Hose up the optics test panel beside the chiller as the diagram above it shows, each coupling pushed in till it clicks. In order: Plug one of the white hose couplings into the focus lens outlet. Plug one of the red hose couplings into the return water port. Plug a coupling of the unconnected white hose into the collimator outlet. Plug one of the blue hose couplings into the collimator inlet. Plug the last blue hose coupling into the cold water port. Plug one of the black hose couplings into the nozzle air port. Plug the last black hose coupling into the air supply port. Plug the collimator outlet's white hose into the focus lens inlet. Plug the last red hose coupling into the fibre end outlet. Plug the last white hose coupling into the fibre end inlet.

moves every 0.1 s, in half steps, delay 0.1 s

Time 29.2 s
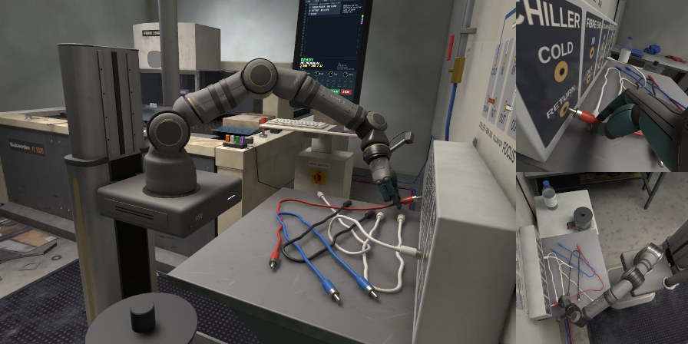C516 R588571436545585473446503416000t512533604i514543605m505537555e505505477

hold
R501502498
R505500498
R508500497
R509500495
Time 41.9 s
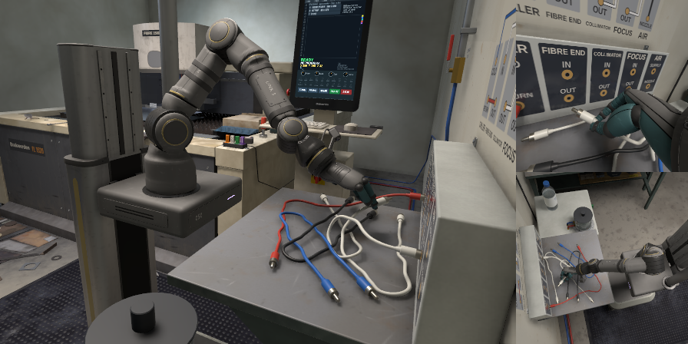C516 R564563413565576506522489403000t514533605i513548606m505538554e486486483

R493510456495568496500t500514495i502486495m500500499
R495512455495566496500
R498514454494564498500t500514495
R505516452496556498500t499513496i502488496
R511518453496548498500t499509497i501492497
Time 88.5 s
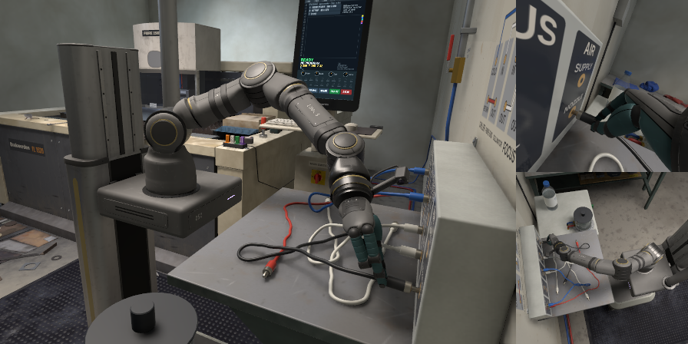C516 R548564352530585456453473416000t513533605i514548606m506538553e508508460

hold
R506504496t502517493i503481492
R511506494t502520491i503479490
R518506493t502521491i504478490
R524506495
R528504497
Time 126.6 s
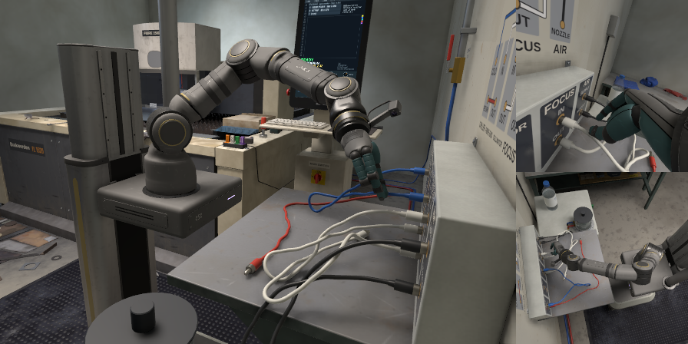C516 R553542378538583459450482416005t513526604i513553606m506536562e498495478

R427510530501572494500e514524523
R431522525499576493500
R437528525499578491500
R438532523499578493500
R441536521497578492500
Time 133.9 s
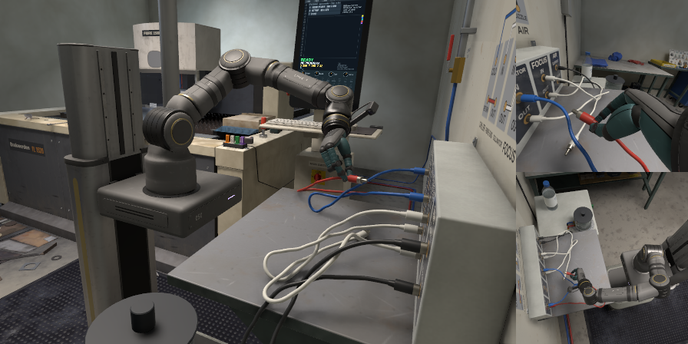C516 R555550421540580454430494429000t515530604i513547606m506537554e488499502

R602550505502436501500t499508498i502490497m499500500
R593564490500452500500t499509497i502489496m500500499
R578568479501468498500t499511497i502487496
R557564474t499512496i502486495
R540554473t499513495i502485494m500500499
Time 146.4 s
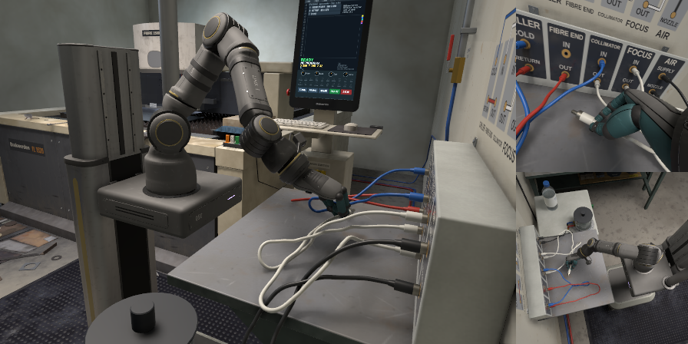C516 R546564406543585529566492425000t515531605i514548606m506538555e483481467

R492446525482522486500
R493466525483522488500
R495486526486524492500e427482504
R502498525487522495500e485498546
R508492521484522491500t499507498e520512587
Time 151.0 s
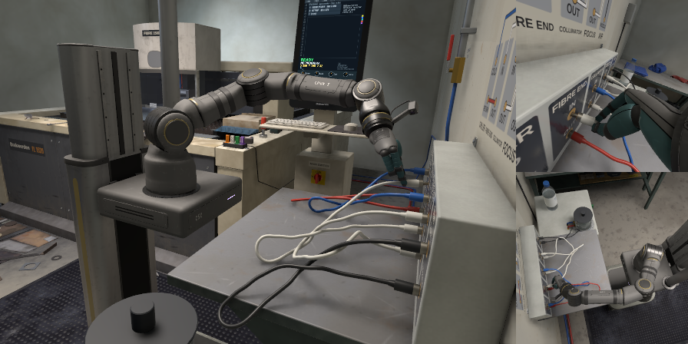C516 R579549416542587474455495411000t511533604i513549606m506538554e502511494

Rt503513495i503485494
hold
R504502500
hold
hold
R508502501t502517493i502481492
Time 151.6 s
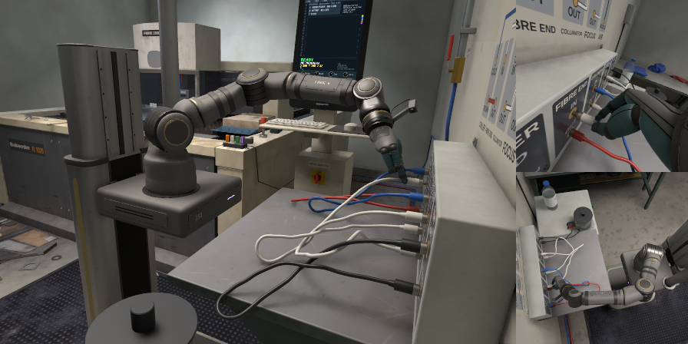C516 R580548417542587474455495411000t512533604i515548606m506538553e502511494

R513502501t503518492i503480491
R522502499
R528504495
R532504492
R530504491501498498500
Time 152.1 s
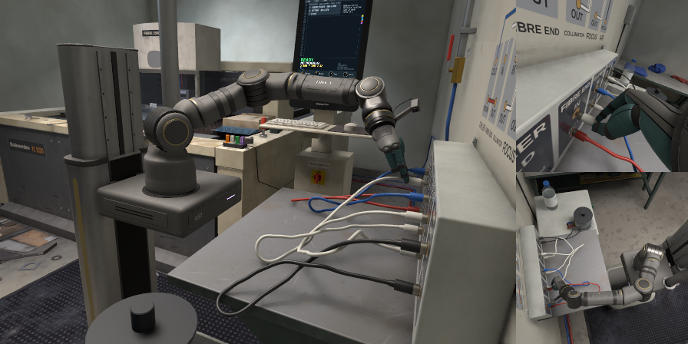C516 R581548417542587474455495411000t511533604i513548606m506538553e504512492

R532506492i504479491
R531508494
hold
Rt505517493
Rt504512496i503483494
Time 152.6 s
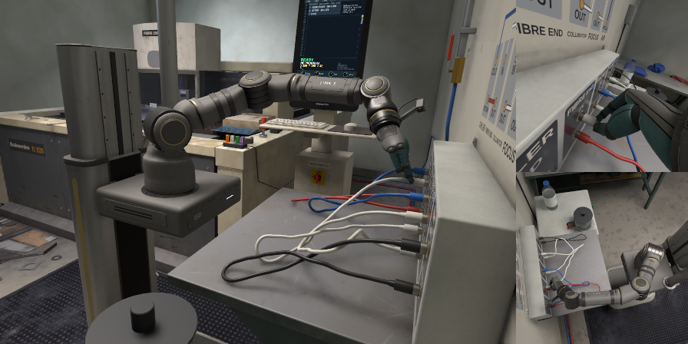C516 R583548416541587474454495411000t510534603i513550606m506538553e505513490

Rt504506498i502488496m500500501
Rt503503499i502489497m500500503
Rt503503499
R514506497m500499503
R492510503
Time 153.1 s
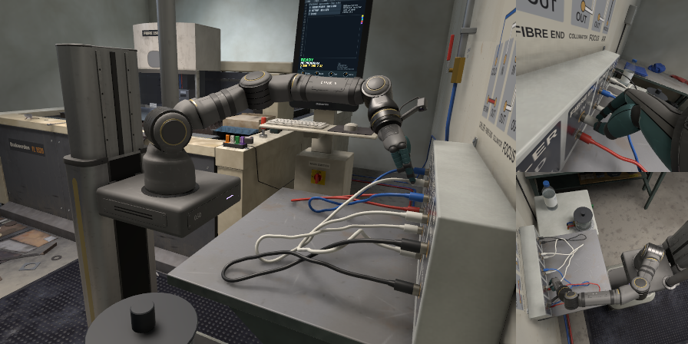C516 R584547416542587474454495411000t508536603i513553607m506537555e506513489

R482512506
R482510507
R486508507t504503499i501489496m500500501
R491508505t501499500i500495498m499500503
Rt499493501i499503499m499500505
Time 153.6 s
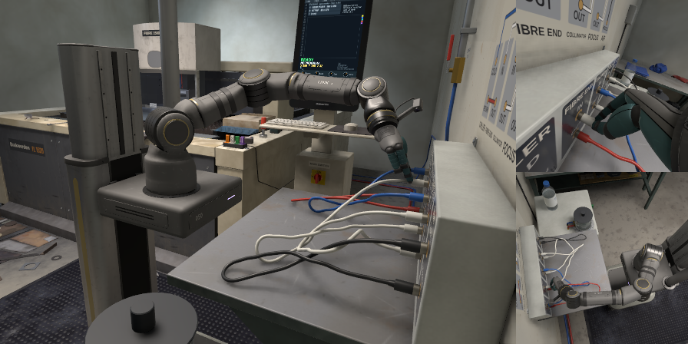C516 R582548417543587474456496411000t513536603i514547606m506536557e503512493

Rt499491501i499505500m500500502
Rt499492501i499506500m500500502
Rm500500502
hold
Rm500500501
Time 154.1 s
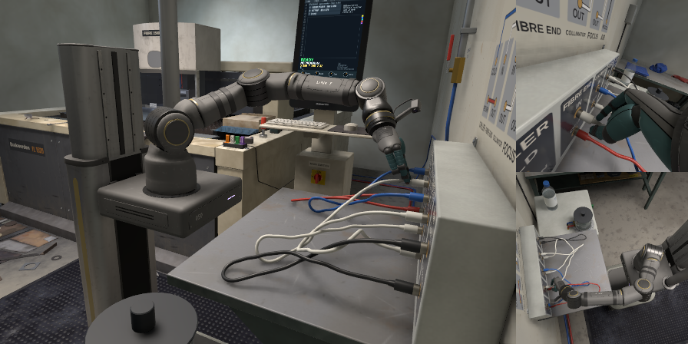C516 R582549417543587475456496410006t512526604i513553605m505536562e503511493

Ri500499500
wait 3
R488480503t500497500i500503500
R474456511t500491500i500509500
R450426525t500486500i500514500
R430414536t501483500i500517500
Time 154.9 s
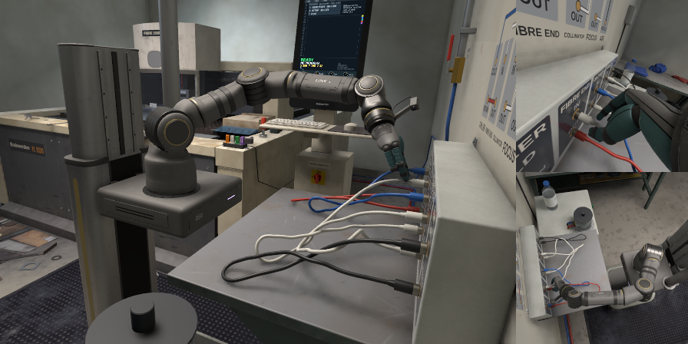C516 R580546418543587475456496410010t512523605i513555605m505536563e502510494

R411418547t501484500i500515500
R400434551i500510500
R400454551t500495500
R411470545
R429482535
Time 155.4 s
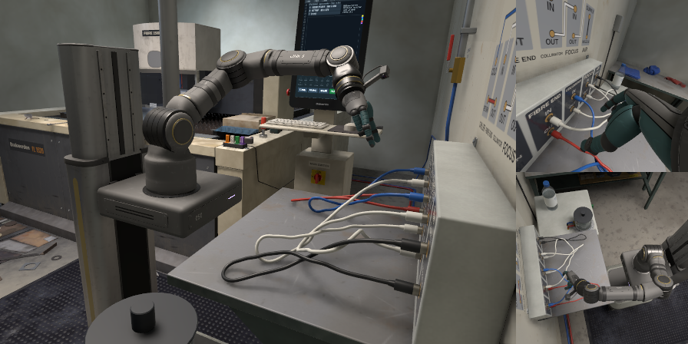C516 R563530427543587475456496410039t513504605i513575605m505536563e486499504

R448488526
R469494513
R485498504
hold
hold
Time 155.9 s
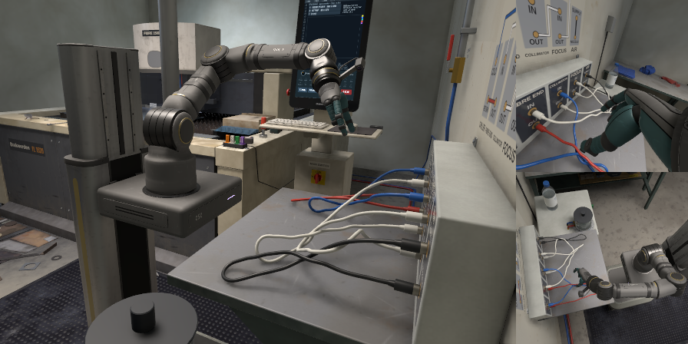C516 R553527432543587475456496410040t513503605i513575605m505536563e476497510

hold
hold
hold
hold
hold
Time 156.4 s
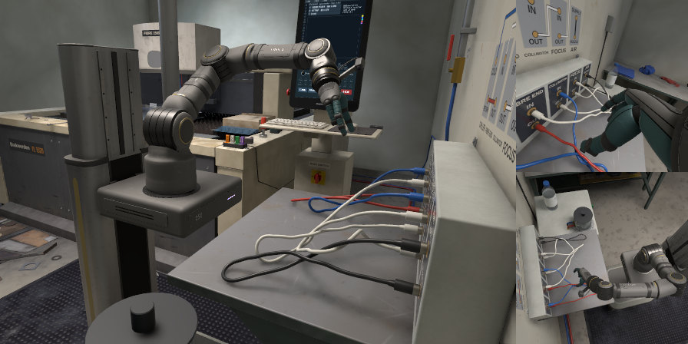C516 R553527432543587475456496410040t513503605i513575605m505536563e476497510

hold
hold
hold
hold
hold
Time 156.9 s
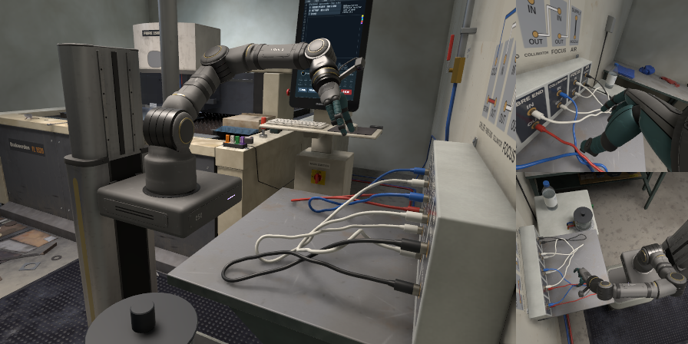C516 R553527432543587475456496410040t513503605i513575605m505536563e476497510

done
